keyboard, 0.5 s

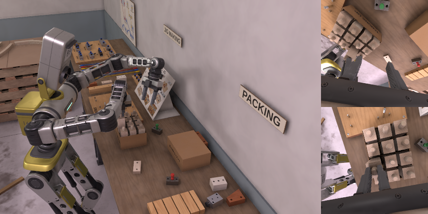R -220 946 1454, -8 97 22, 95 1 31, 15. L -68 867 1478, -25 93 -27, 74 0 -67, 58. Base. Camera 1136, 0 53 85, 100 0 0

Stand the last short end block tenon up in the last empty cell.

R> d1 f53 w1 x15
